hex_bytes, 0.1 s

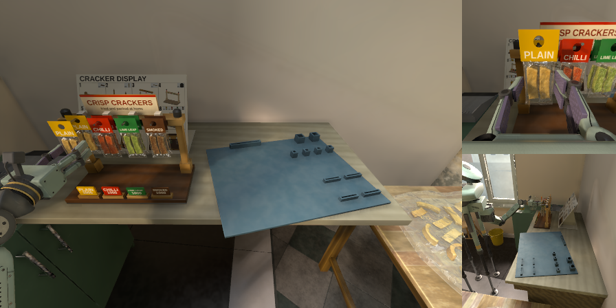R -437 309 443, 0 -1 100, 100 1 0, 57. Base. Head -20 36. Camera 491, 0 59 81, 100 0 0

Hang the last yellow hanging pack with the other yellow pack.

7FA7FE81A800800800894800800800800800
